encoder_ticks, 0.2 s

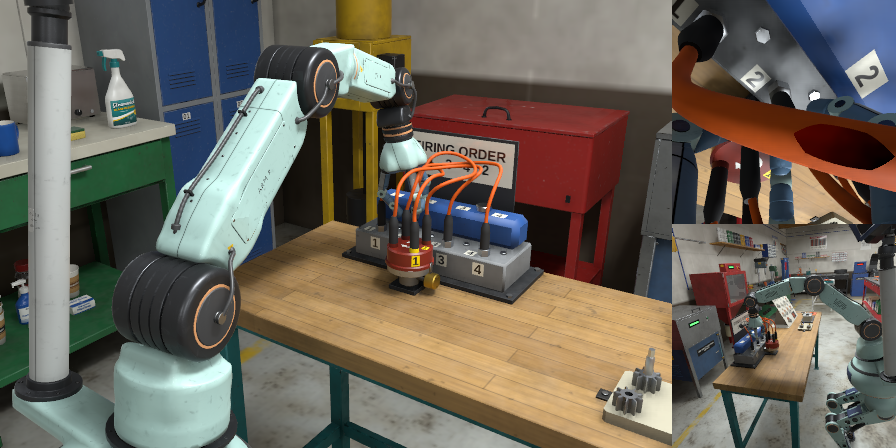R joints -9 35 61 -13 72 82, 607 49 934, 6 -18 -98, 35 -92 19, 36, tips 0 -26 146, 24 14 146, -23 10 147. Torso joints 163. Base. Camera -488 -602 1392, 74 57 -36, 61 -80 -2
1946,2441,2746,1900,2862,2978,36,0,-26,146,24,14,146,-23,10,147,163,0,0,2048

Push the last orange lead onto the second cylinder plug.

1996,2463,2685,2031,2914,2877,36,0,-26,147,23,13,146,-22,15,147,164,0,0,2048
